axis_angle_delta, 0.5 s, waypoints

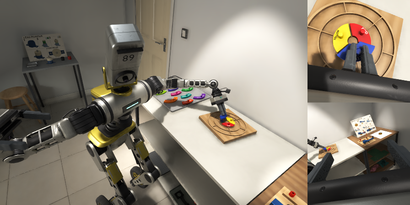R 162 -398 451, 73 68 -7, 68 -73 3, 110. L 381 576 91, 64 -22 -73, -32 -95 0, 11. Base. Camera 639 -448 786, -55 63 -55, 74 67 3

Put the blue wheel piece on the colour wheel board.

right position: 0.1 0.0 0.0
left position: 0.3 -0.3 -0.4; rotation: 0.02 -0.19 -0.98 1.9; gripper: 0.0
base: 0.0 0.0 0.0
